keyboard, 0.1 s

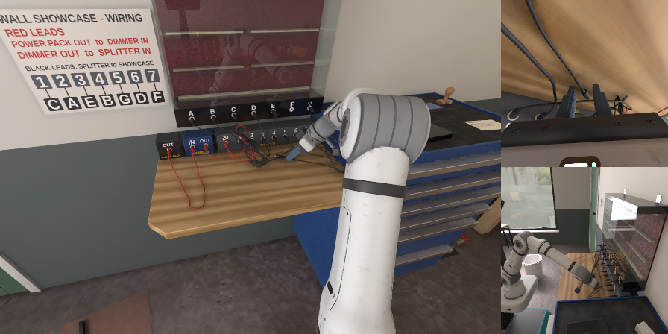R 152 453 693, -50 82 28, -50 0 -87, 26. Base. Camera 480, 0 59 81, 100 0 0

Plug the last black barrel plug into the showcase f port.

> a7 f2 w4
